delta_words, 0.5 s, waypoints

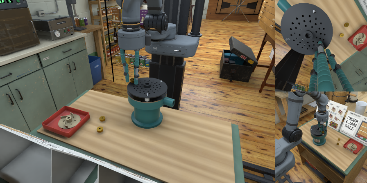R -25 322 626, 0 100 0, -50 0 -87, 33. Base. Camera 1334, -1 52 85, 100 2 0

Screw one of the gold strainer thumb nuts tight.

R right 1 cw 9 close 16 B500500500
